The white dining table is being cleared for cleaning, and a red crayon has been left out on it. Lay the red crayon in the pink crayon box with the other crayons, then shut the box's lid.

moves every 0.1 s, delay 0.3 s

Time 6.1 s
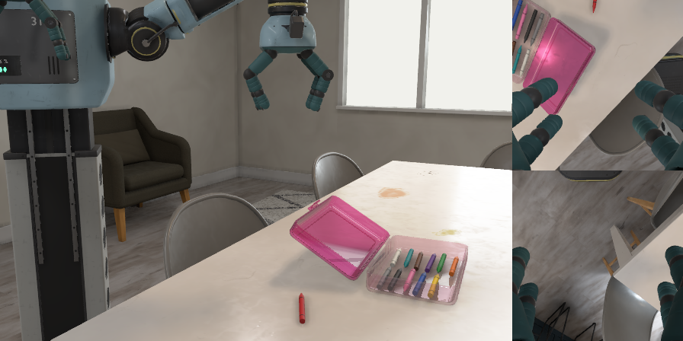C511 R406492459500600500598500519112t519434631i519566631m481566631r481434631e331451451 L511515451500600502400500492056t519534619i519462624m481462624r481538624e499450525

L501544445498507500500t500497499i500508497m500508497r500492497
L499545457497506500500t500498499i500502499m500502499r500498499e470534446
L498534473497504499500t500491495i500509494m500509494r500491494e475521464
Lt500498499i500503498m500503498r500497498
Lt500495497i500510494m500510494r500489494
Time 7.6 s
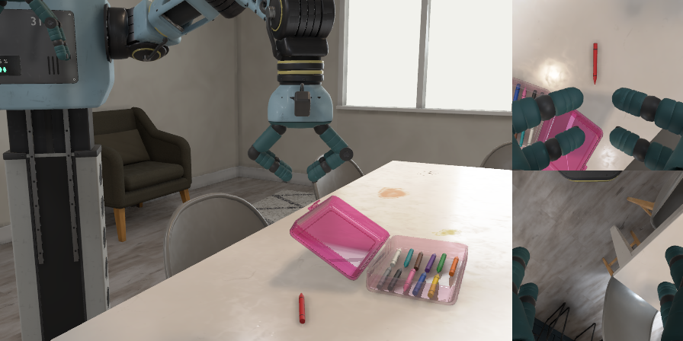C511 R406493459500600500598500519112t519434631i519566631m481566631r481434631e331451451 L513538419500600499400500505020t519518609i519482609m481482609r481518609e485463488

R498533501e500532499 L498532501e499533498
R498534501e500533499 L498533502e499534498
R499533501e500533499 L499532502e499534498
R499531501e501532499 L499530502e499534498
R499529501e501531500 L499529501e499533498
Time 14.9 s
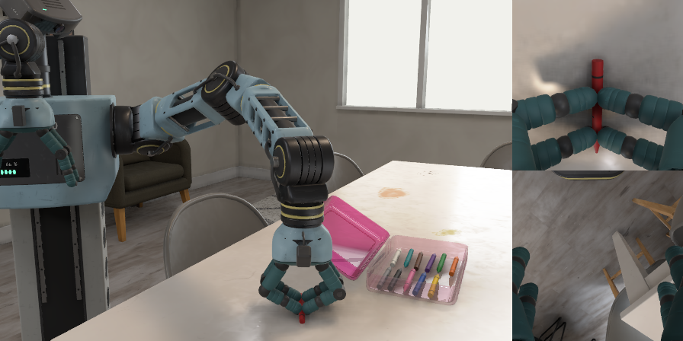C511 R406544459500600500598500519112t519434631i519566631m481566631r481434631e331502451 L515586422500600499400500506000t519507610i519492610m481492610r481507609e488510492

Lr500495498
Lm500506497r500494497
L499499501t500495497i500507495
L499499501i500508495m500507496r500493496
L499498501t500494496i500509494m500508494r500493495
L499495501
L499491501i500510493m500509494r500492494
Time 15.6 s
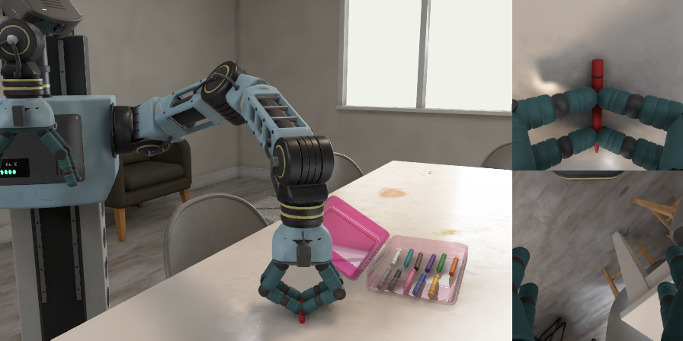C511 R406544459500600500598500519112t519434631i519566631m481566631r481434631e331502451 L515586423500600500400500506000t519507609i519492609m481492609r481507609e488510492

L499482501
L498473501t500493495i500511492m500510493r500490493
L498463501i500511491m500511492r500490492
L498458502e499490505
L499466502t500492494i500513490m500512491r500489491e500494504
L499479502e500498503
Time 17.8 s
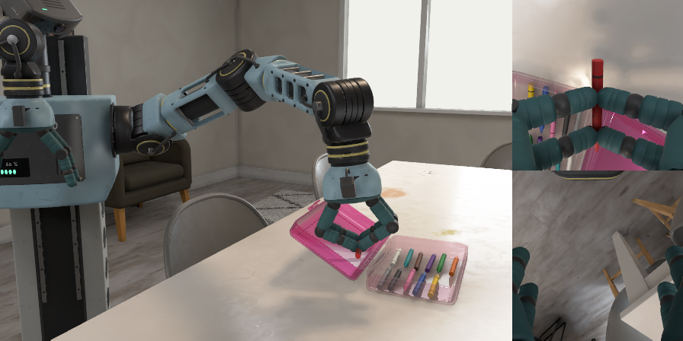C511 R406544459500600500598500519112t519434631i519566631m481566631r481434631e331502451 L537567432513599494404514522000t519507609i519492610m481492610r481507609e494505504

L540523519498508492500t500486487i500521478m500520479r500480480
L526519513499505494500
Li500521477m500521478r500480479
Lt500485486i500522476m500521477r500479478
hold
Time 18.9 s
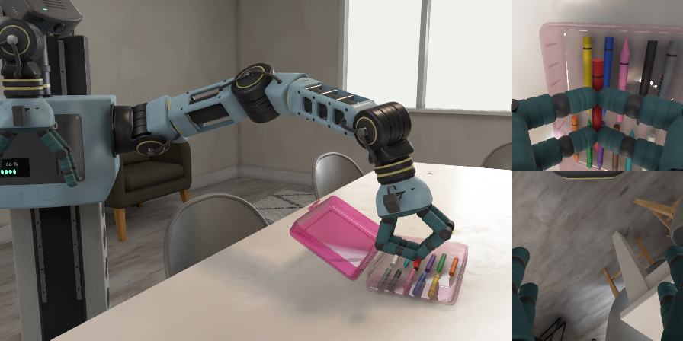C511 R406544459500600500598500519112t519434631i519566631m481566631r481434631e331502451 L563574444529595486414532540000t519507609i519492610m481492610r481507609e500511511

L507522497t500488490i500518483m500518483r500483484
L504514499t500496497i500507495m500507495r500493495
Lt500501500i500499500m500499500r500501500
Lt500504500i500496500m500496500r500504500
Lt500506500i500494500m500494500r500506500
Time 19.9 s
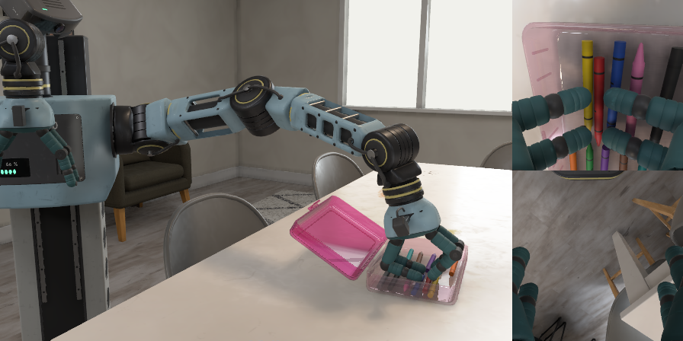C511 R406544459500600500598500519112t519434631i519566631m481566631r481434631e331502451 L567583443529595486414532540008t519512609i519488610m481488610r481511609e499517506

hold
Lt500501501
hold
Lt500499500i500502499m500502498r500499500
Lt500498499i500505498m500505497r500496498
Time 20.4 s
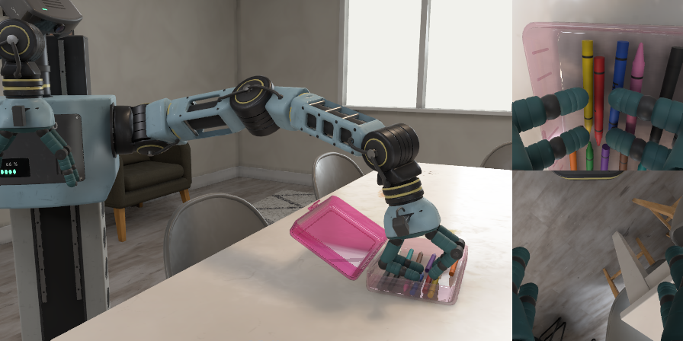C511 R406544459500600500598500519112t519434631i519566631m481566631r481434631e331502451 L567583443529595486414532540013t519515608i519486609m481486610r481515608e499517506

L498497501t500496498i500506496m500507496r500494497
L495486503i500505497m500505497
L489473506t500501502i500497502m500496502r500502502
L476461514501500502500t500502502i500495503
L464455522502500504500m500495503
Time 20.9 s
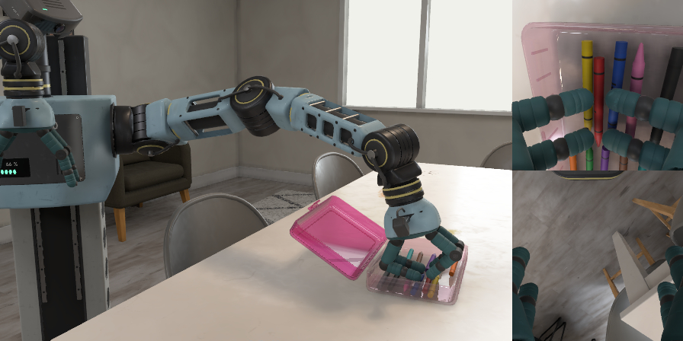C511 R406544459500600500598500519112t519434631i519566631m481566631r481434631e331502451 L567583443528595486414532540008t519513608i519489607m481489607r481512607e499517506

L452456530503500507500
L445460536504500509500
L440465539505500510500e505487554
L438468540505500510500e504494552
L437472541506500510500e502499549
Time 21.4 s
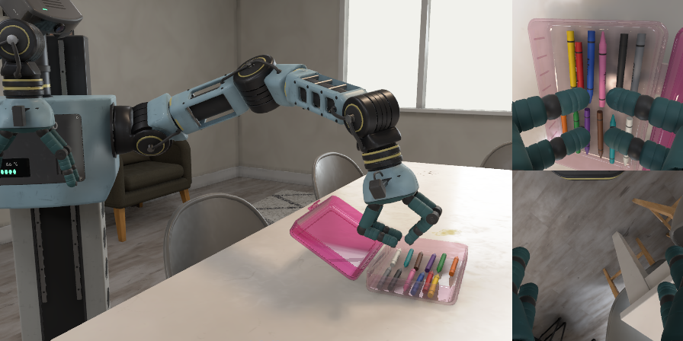C511 R406544459500600500598500519112t519434631i519566631m481566631r481434631e331502451 L556569449525596487413528541011t519514609i519486609m481486609r481513609e501507518

L436477541506500510500e500501545
L434483542506500510500e498502543
L433491543505500510500e496501541
L434502542505500509500e493499539
L437515541505500508500e491497535
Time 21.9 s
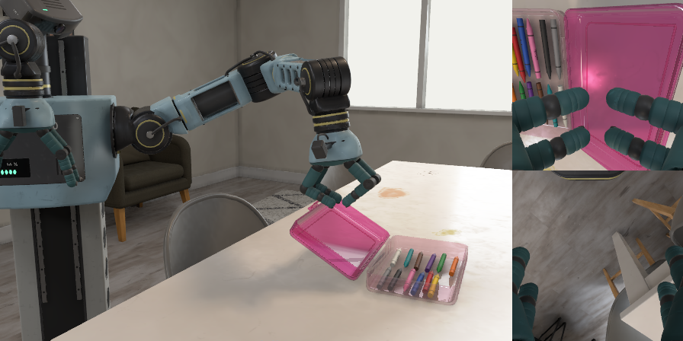C511 R406544459500600500598500519112t519434631i519566631m481566631r481434631e331502451 L535558462515599492411517542012t519514609i519486609m481486609r481513609e502503539

L444533535505500507500e491497528
L454548529504500506500
L471559519
L487560510
L496545504
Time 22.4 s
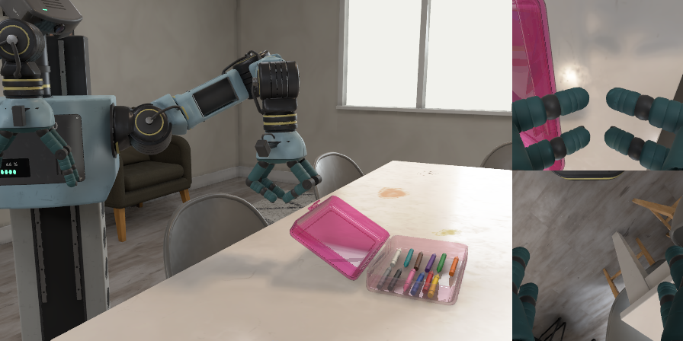C511 R406544459500600500598500519112t519434631i519566631m481566631r481434631e331502451 L509562477504600497410505543012t519514609i519486609m481486609r481513609e499503554

L499526501
L499510501500500501500
hold
hold
hold
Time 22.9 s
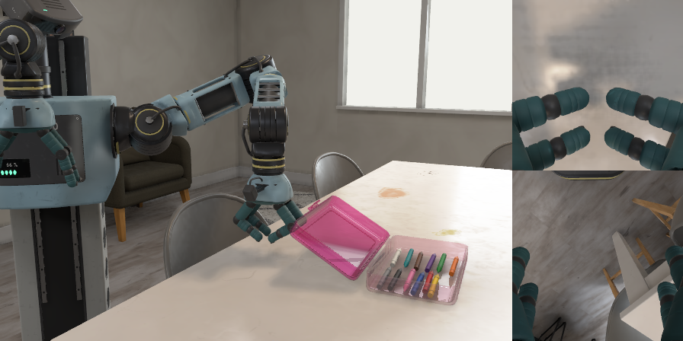C511 R406544459500600500598500519112t519434631i519566631m481566631r481434631e331503451 L504579480501600499410501543012t519514609i519486609m481486609r481513609e499505555

hold
hold
L513500493
L527497487
L537483482
L539466482500500499500
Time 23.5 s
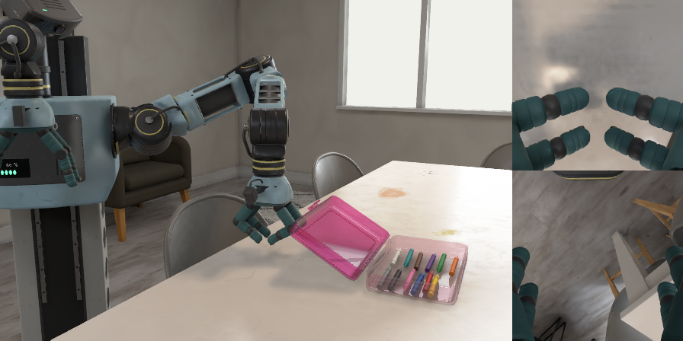C511 R406544459500600500598500519112t519434631i519566631m481566631r481434631e331503451 L504580480500600499410500543012t519514609i519486609m481486609r481513609e499505555

L540454482498500497500
L543451482497500495500
L549456480496500492500e507509479
L555464478495499490500e504501476
L559474476495499488500
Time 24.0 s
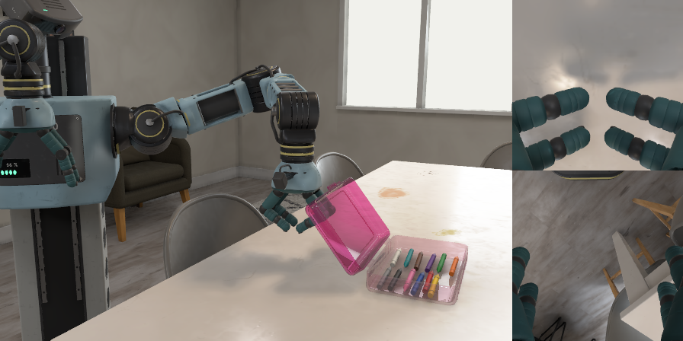C511 R406544459500600500598500519112t519434631i519566631m481566631r481434631e331503451 L518571474501600499410501543012t519514609i519486609m481486609r481513609e503510550

L562483475494500487500
L563492473493500486500
L564499472493500485500
L565505472492500483500
L565509473492500482500
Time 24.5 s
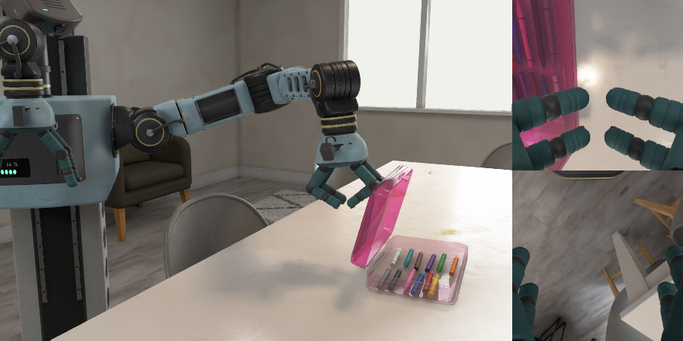C511 R406544459500600500598500519112t519434631i519566631m481566631r481434631e331502451 L540559465513599493410515542012t519514609i519486609m481486609r481513609e504510541

L564514473492501483500
L560518475493501485500
L550520478494501488500
L537521483496500491500
L522522489497500494500
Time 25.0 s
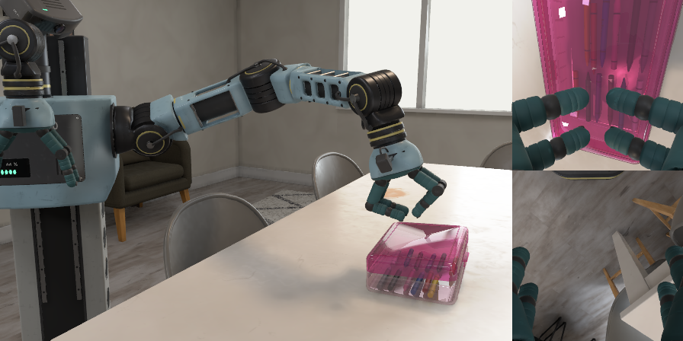C511 R406544459500600500598500519112t519434631i519566631m481566631r481434631e331502451 L563562456530594486414533539012t519514609i519486609m481486609r481513609e503508527

L511522494
L504517497
hold
hold
Lt500502502r500503503
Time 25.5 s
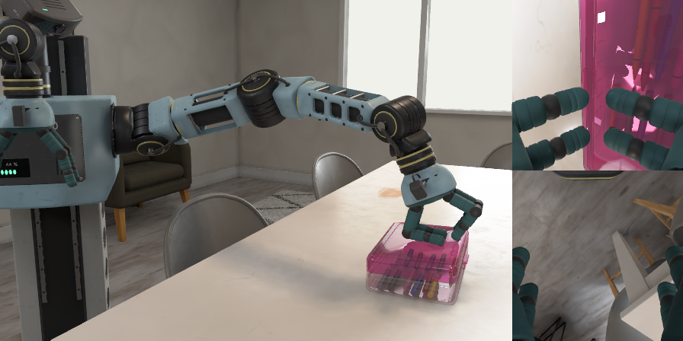C511 R406544459500600500598500519112t519434631i519566631m481566631r481434631e331502451 L578570450539590481418544538011t519513608i519486609m481486609r481512608e502514515

Lt500503503r500504503
Lt500504503r500504504
L500502500t500504504r500505504
L497487502r500505505
L492467506499500499500t500511504i500494500m500494500r500512505
L483449512t500522506i500485504m500485504r500523507
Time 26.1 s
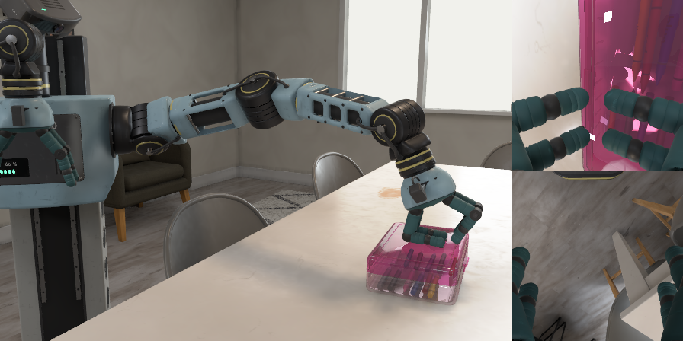C511 R405544459500600500598500519112t519434631i519566631m481566631r481434631e331502451 L578571450539590481418544538010t519512607i519486609m481486609r481512607e502515514

L473436518t500527514i500473518m500473518r500531517
L467436522t500519516i500480518m500479518r500519516
L467444522t500509512r500510512
L475461516t500503507i500492507m500492507r500503506e500491526
L485478510i500495503m500495503r500502503
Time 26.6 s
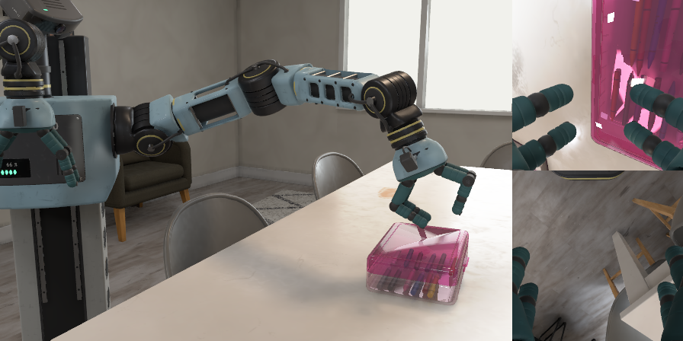C511 R406544459500600500598500519112t519434631i519566631m481566631r481434631e331502451 L573557453540589479419545537052t519537620i519469619m481469619r481536621e502509522

L492490505
hold
hold
hold
hold
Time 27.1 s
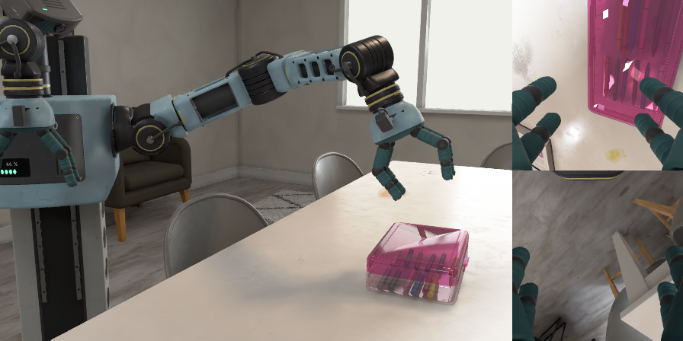C511 R406544459500600500598500519112t519434631i519566631m481566631r481434631e331502451 L566545457540589479419545537069t519543630i519458629m481457629r481543629e502505533

hold
hold
hold
hold
hold
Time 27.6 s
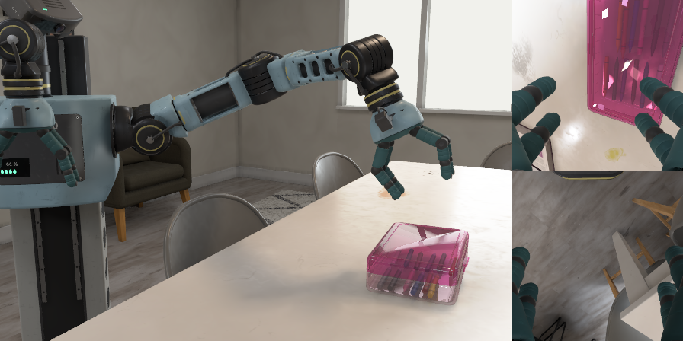C511 R406544459500600500598500519112t519434631i519566631m481566631r481434631e331502451 L566545458540589480419545537069t519543630i519457629m481457629r481543629e502504533

hold
hold
hold
hold
hold
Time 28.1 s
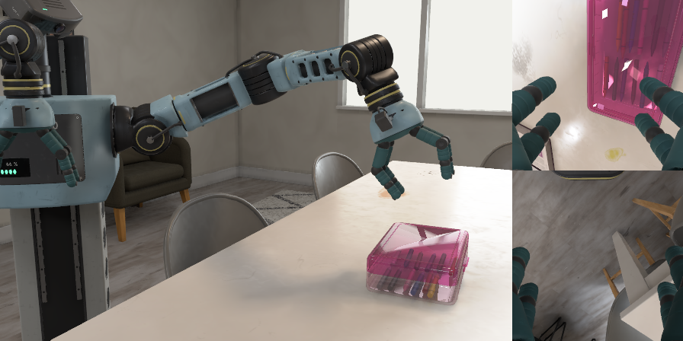C511 R406544459500600500598500519112t519434631i519566631m481566631r481434631e331502451 L566545458540589480419545537069t519543630i519457629m481457629r481543629e502504533

done
